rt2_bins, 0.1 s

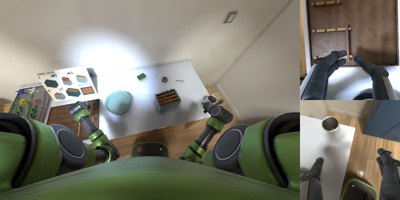R 381 -446 217, 19 -49 -85, -86 -49 9, 126, tips 0 -75 146, 12 74 147, -12 74 147. L 398 532 112, -10 32 -94, 99 8 -8, 17, tips 0 18 145, 12 -16 147, -12 -16 147. Base. Camera 97 0 909, 48 0 -88, 0 -100 0

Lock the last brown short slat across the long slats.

0 128 128 128 128 128 128 0 128 128 128 128 128 128 128 128 128 124 140 120 128 128 134 220 128 128 128 128 128 128 128 128 128 128 128 128
